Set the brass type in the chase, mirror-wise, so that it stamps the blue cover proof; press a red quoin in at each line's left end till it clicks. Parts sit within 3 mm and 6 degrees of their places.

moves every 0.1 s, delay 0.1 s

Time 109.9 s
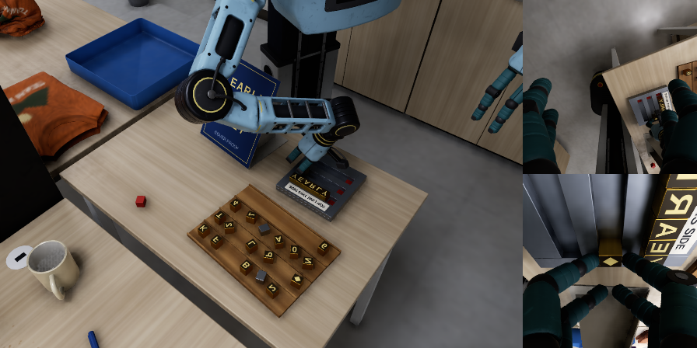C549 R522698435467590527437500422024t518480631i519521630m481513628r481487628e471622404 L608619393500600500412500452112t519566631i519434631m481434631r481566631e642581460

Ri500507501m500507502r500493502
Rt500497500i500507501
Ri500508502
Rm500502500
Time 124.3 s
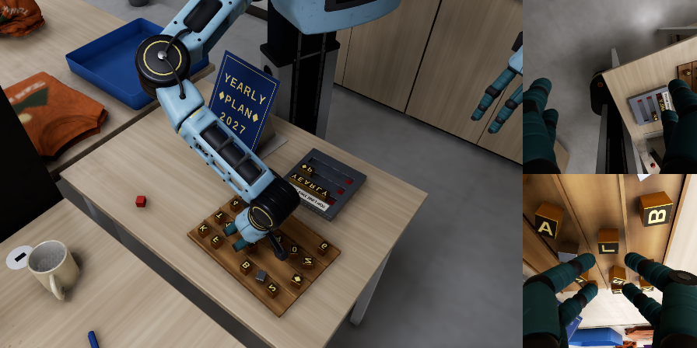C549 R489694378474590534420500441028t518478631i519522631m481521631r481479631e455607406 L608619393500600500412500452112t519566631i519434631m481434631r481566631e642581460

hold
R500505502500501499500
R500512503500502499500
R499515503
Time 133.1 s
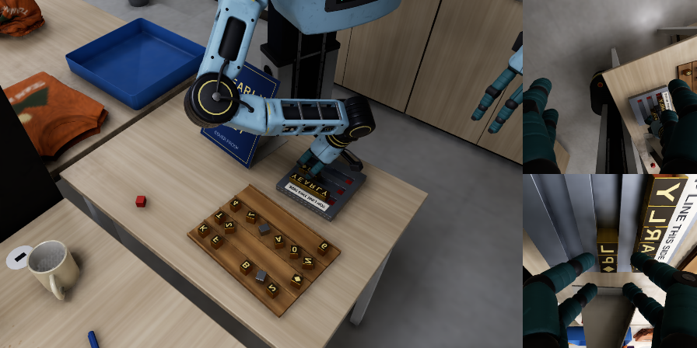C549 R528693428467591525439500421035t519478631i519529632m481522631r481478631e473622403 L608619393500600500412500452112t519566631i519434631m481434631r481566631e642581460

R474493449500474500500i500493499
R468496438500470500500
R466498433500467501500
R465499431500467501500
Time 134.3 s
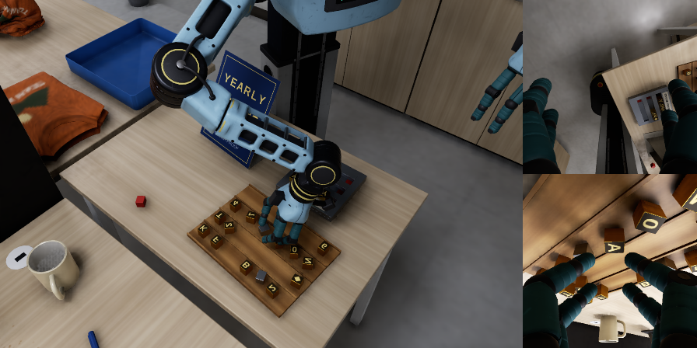C549 R503694378458591493518501402028t519478631i519522631m481522631r481478631e461608402 L608619393500600500412500452112t519566631i519434631m481434631r481566631e642581460

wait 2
R500499501
R500502501
R500508500
R500513499499499500500
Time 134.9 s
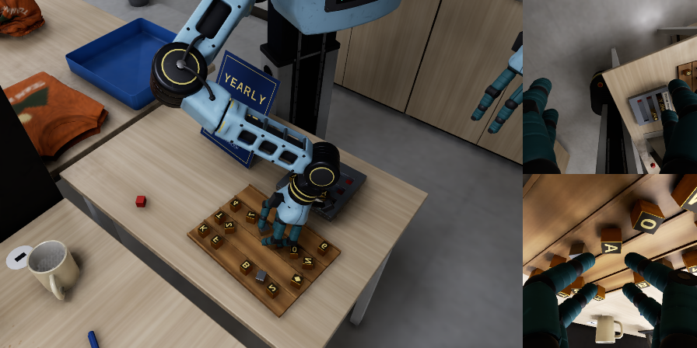C549 R503695377458591493519501402028t519478631i519522631m481522631r481478631e462608402 L608619393500600500412500452112t519566631i519434631m481434631r481566631e642581460

R501514500
R500511500t500506500i500495500m500495500r500505500
R501507501
R500503501t500506500i500495500m500494500
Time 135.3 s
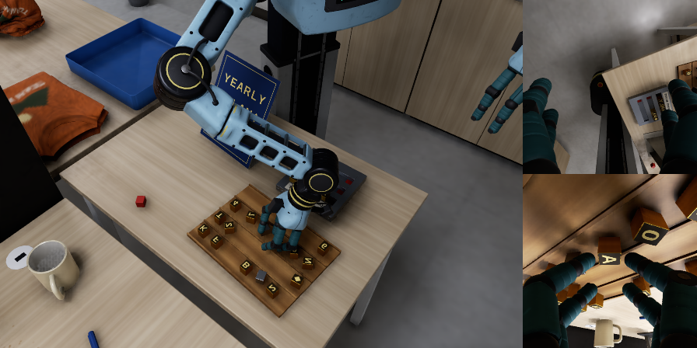C549 R503699377458591492520500402021t519482632i519520631m481519631r481481631e463610401 L608619393500600500412500452112t519566631i519434631m481434631r481566631e642581460

Rt500504500i500495500m500495500r500505500
Rt500504499i500496499m500496499r500503499
Rt500509496i500487495m500489495r500511496
R500496501t500514494i500480491m500483492r500517492
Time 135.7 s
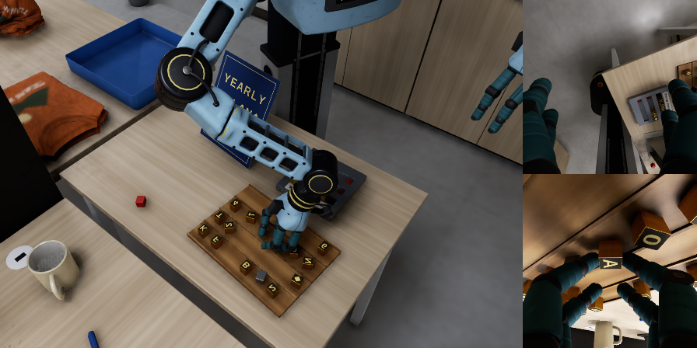C549 R503700377459591491520500402018t519484632i519518632m481514631r481485631e463610402 L608619393500600500412500452112t519566631i519434631m481434631r481566631e642581460

R500489501t500512495i500481492m500486493r500514494
R502482504500502500500t500512495i500481492m500491496r500509496
R506478510499505500500i500482493
R512478521498510500500t500511496m500494498r500506498
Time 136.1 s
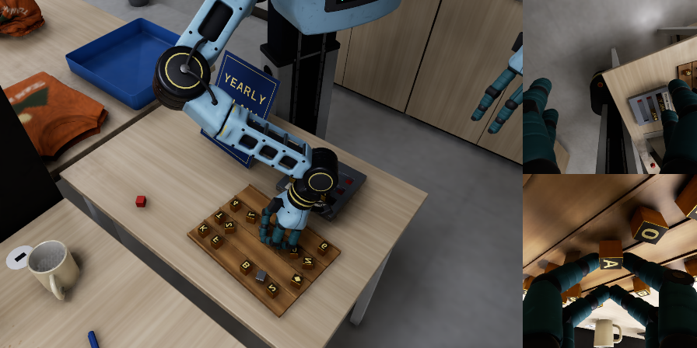C549 R503696377459591492519500402016t519485631i519518631m481505627r481493627e462609402 L608619393500600500412500452112t519566631i519434631m481434631r481566631e642581460

R522482537497518500500
R531487551496525501500
R538493561495531501500i500483494m500495498r500505498
R541497566494533501500t500510496i500484494m500496498
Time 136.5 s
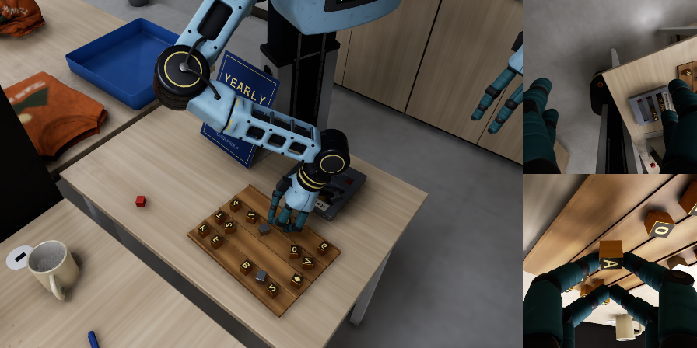C549 R510691389458591497498496400016t519485631i519518631m481506627r481493628e465611401 L608619393500600500412500452112t519566631i519434631m481434631r481566631e642581460

R542499568494534502500t500510497r500504498
R542499567495534502500t500509497i500485494m500497498
R542500566495534502500r500503499
R538501559496531502500m500497499
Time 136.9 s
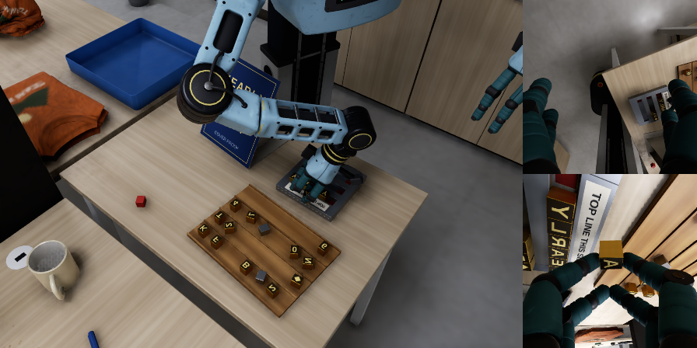C549 R524691411457590507462489408017t519485631i519518631m481506627r481493628e476621401 L608619393500600500412500452112t519566631i519434631m481434631r481566631e642581460

R530503546497524502500t500509497i500486495m500497499
R520503531498516502500
R510502517r500502499
R504501508t500508497m500498499
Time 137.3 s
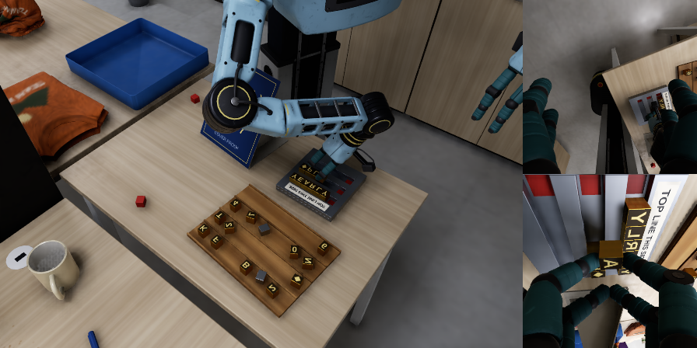C549 R533692426457589515440484422017t519485631i519518631m481506628r481493628e484627403 L608619393500600500412500452112t519566631i519434631m481434631r481566631e642581460

hold
R500500501500501499500i500487495
hold
hold
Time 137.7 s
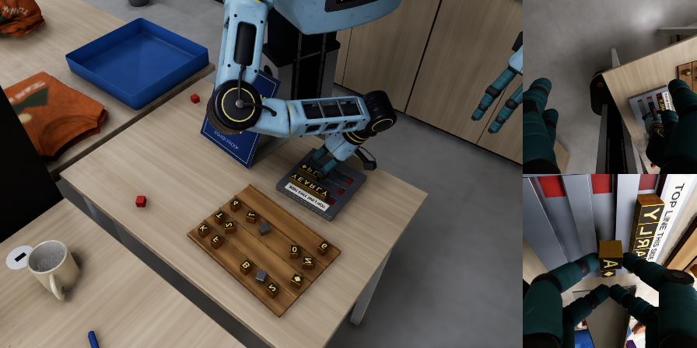C549 R534692427458589515438484423017t519485631i519518631m481506628r481493628e484627404 L608619393500600500412500452112t519566631i519434631m481434631r481566631e642581460

R499505502
R499511503
R499513504
R499511503
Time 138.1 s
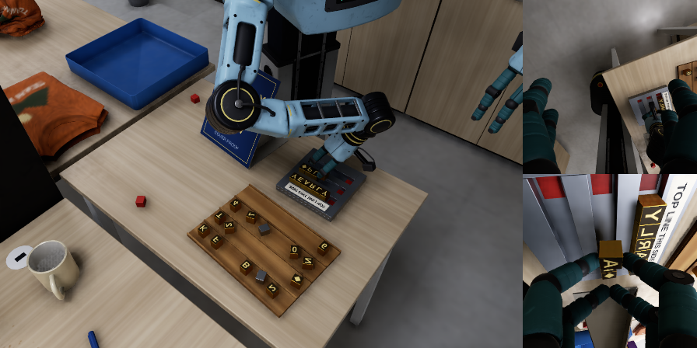C549 R534694427458589516438484423017t519485631i519518631m481506628r481493628e484628404 L608619393500600500412500452112t519566631i519434631m481434631r481566631e642581460

R500507503500500499500
R500504502502500498500
R500502501505500496500
R498502499508500493500
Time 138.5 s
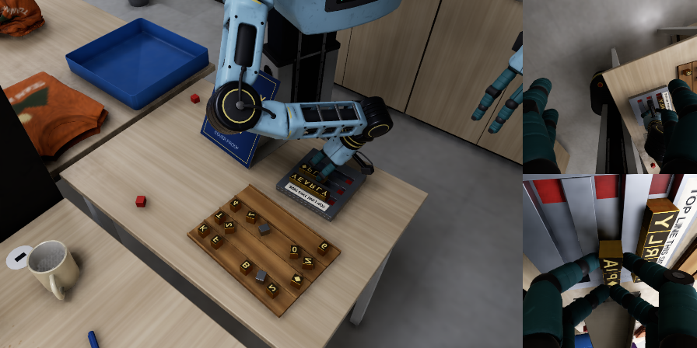C549 R534697428459590517438486423017t519485631i519518631m481506628r481493628e483629405 L608619393500600500412500452112t519566631i519434631m481434631r481566631e642581460

R497503498509500492500
R496504498508500493500i500485495m500497499r500503499
R496504500505500495500
hold
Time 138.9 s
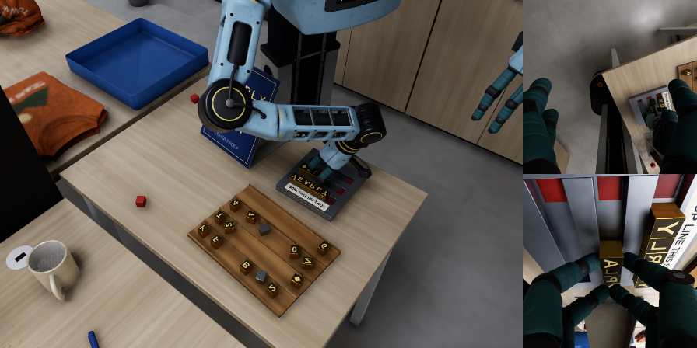C549 R533698427466591525437498422017t519485631i519518631m481506628r481493628e478627405 L608619393500600500412500452112t519566631i519434631m481434631r481566631e642581460

R498501502
hold
hold
R500499501500500500500
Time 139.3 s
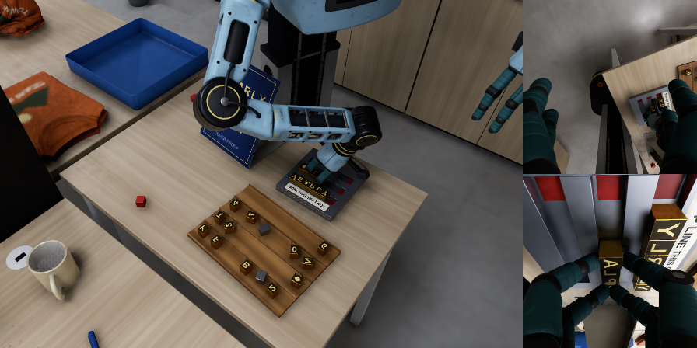C549 R533698427468591526437500422017t519485631i519518631m481506628r481493628e477627405 L608619393500600500412500452112t519566631i519434631m481434631r481566631e642581460

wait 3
R500500501t500505498i500491497m500498499r500502499
R499500502t500501500i500498500m500499500r500501500
R499501502500500501500t500498500i500502500m500502500r500498500
Rt500496500i500504500m500504500r500496500
Rt500494500i500506500m500509501r500491501
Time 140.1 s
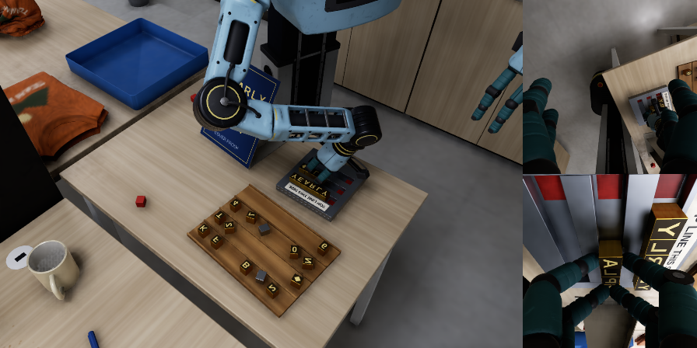C549 R533698427467591526437500422019t519483631i519519631m481507628r481492628e478627405 L608619393500600500412500452112t519566631i519434631m481434631r481566631e642581460

Rt500494500i500507500m500511502r500490502
Rt500494500i500507500m500511502r500490502
Rt500495500i500506500m500508502r500493502
R499500501i500506500r500495501
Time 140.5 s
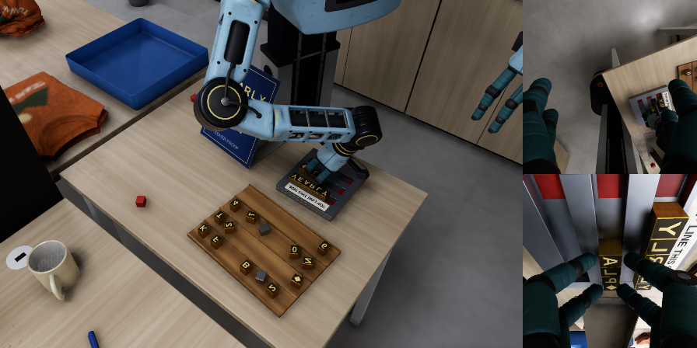C549 R533698427467591526437500422028t519478631i519522630m481518630r481482630e478627405 L608619393500600500412500452112t519566631i519434631m481434631r481566631e642581460

Ri500506501m500503501r500497501
Ri500506501
Ri500506501
R499499500t500501500i500507501
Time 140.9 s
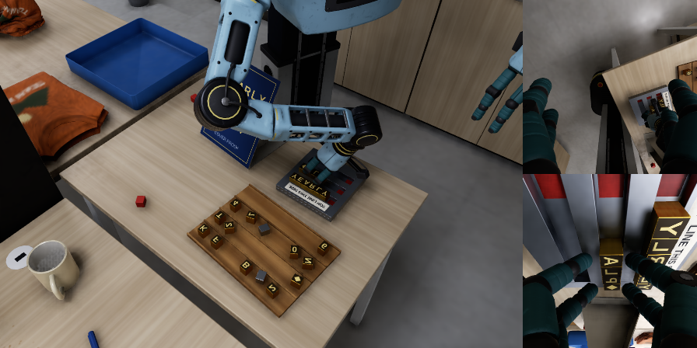C549 R533698427467591526437499422032t519475631i519523630m481521631r481479631e478627405 L608619393500600500412500452112t519566631i519434631m481434631r481566631e642581460

R499496500t500502500
R499492500t500503500i500507502
R499487500
R499484498500502500500
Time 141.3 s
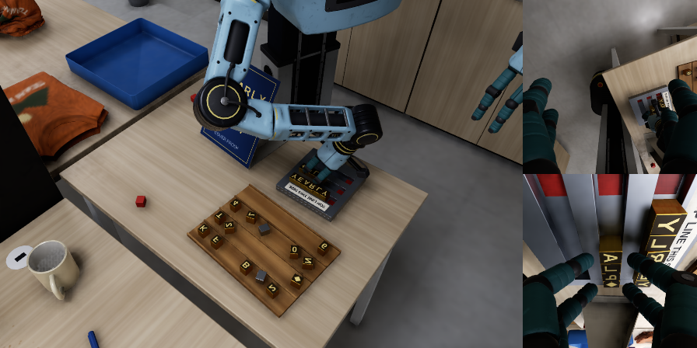C549 R532695427467591526437500422033t519478631i519527632m481521631r481478631e477626404 L608619393500600500412500452112t519566631i519434631m481434631r481566631e642581460

R498484491500505500500
R496486478500512500500i500499500
R492489458500522500500i500494499
R489493441500531500500i500493499
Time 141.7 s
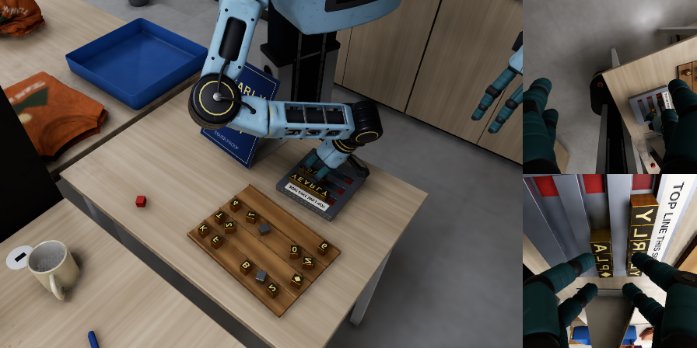C549 R531691421470591530429500430034t519478631i519528632m481521631r481478631e474623403 L608619393500600500412500452112t519566631i519434631m481434631r481566631e642581460

R486496429500537500500
R485498423500540500500
R485499421500541500500
R486500421499541500500
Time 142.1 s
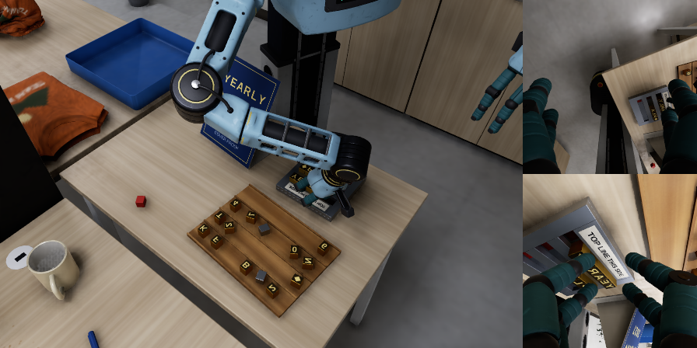C549 R527691397485590541406500466028t519478631i519523631m481522631r481478631e468618403 L608619393500600500412500452112t519566631i519434631m481434631r481566631e642581460

R486502422499540500500
R487505430499536500500
R490509446499528500500
R494510464499519500500
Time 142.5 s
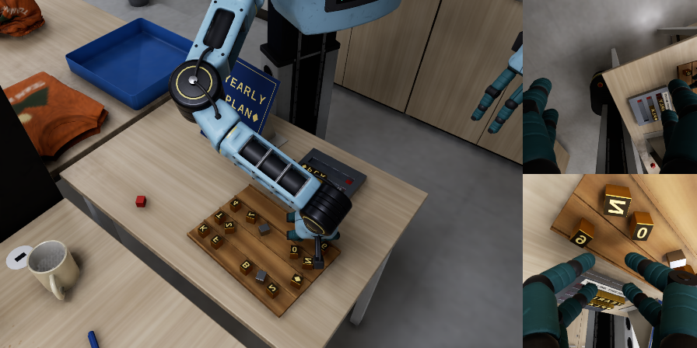C549 R523692373503590544400500508028t519478631i519523631m481522631r481478631e470617401 L608619393500600500412500452112t519566631i519434631m481434631r481566631e642581460

R497508482
R499504494498504501500
hold
hold
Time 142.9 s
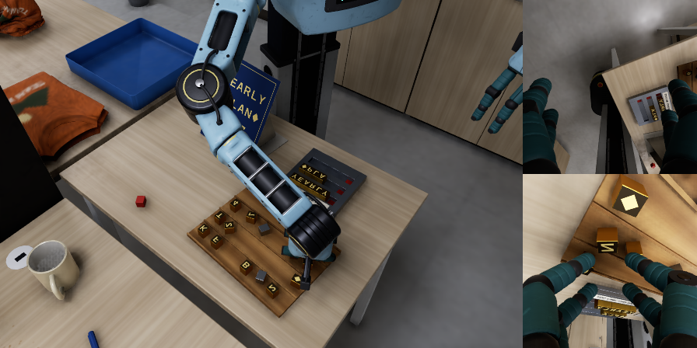C549 R523694368507590542401500516028t519478631i519523631m481522631r481478631e472617401 L608619393500600500412500452112t519566631i519434631m481434631r481566631e642581460

hold
R500499501500500500500
R500500501
R501504501500499500500
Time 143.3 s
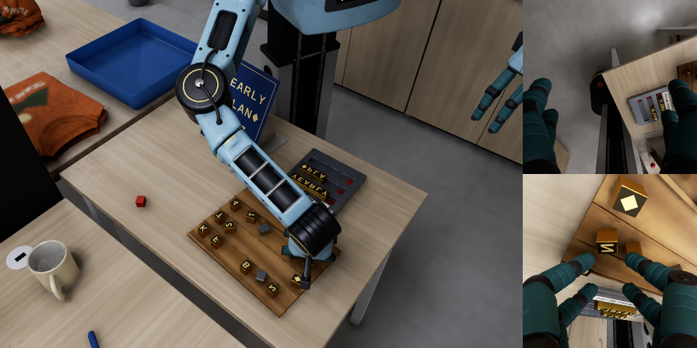C549 R523694368506591542401499516028t519478631i519523631m481522631r481478631e472617401 L608619393500600500412500452112t519566631i519434631m481434631r481566631e642581460

R501511501500498500500
R501514501
R501514501t500503500i500496500m500497500r500503500
R500509502t500504500i500495500m500495500r500505500
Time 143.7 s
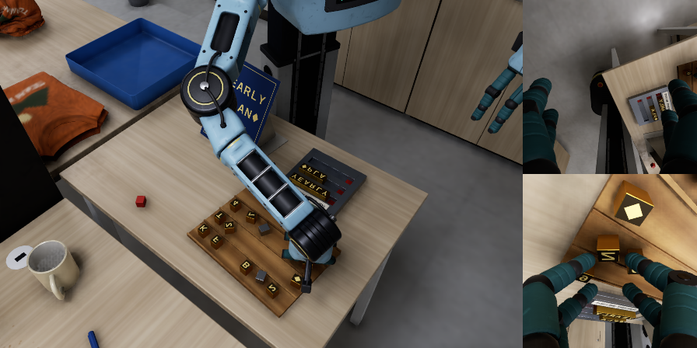C549 R523698368506590542401499515027t519478631i519522631m481521631r481479631e475619400 L608619393500600500412500452112t519566631i519434631m481434631r481566631e642581460

R500505502t500504500i500495500
Rt500504500i500495500m500495500r500505500
Rt500504500i500495500m500496500r500504500
Rt500503499i500494498m500494498r500506498
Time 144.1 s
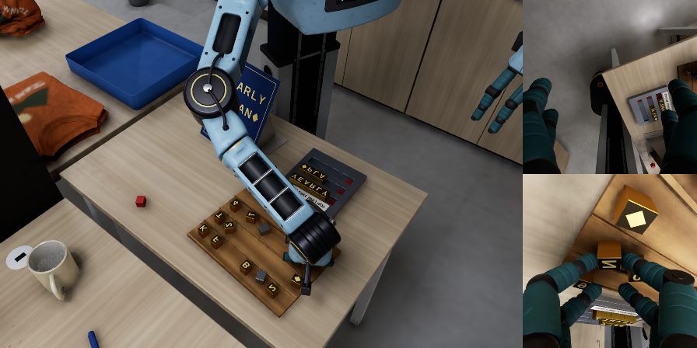C549 R523700368506590542401499515019t519482631i519518631m481516631r481484631e475620401 L608619393500600500412500452112t519566631i519434631m481434631r481566631e642581460

Rt500509497i500486494m500487495r500513495
Rt500514494i500478489m500481490r500520490
R500498501m500484492
R501492501t500515494i500477490m500488494r500513494
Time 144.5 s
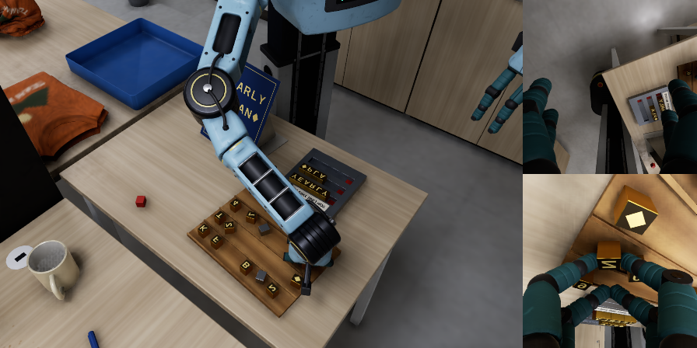C549 R523700368506590542401499515016t519483630i519516630m481506627r481494627e475620401 L608619393500600500412500452112t519566631i519434631m481434631r481566631e642581460

R501485502i500478490
R502479508500496500500
R504476516500492501500
R509479533500483502500
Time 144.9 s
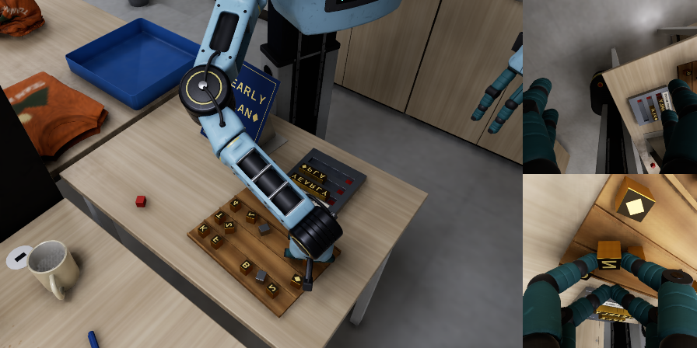C549 R523694370504591542401499511016t519483630i519516631m481506627r481495627e472618401 L608619393500600500412500452112t519566631i519434631m481434631r481566631e642581460

R515484551500474504500
R519490566500466505500
R521495574500462506500
R521498577499460506500
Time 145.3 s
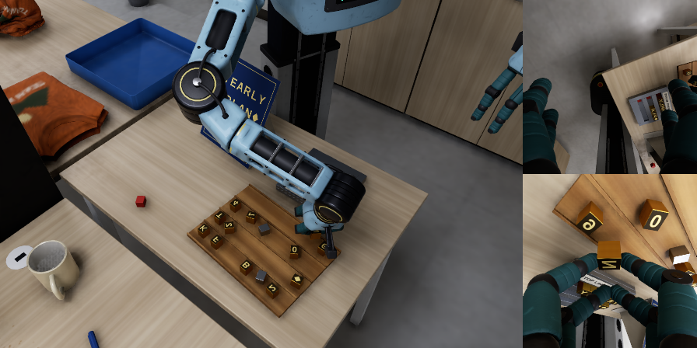C549 R528690388486591539403494478016t519484630i519516631m481506627r481495627e471617401 L608619393500600500412500452112t519566631i519434631m481434631r481566631e642581460

R522499578499460506500
R521500577498460506500
R521500574498461505500
R517502561498468504500
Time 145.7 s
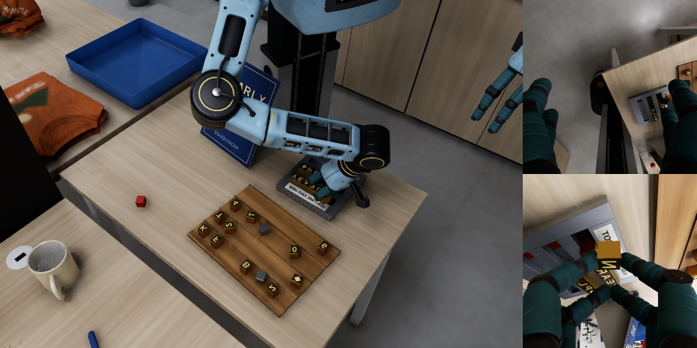C549 R534691412465590526422487438016t519484630i519516631m481506627r481495627e480623401 L608619393500600500412500452112t519566631i519434631m481434631r481566631e642581460

R513502545498476502500
R507502527499486501500
R503501514
hold
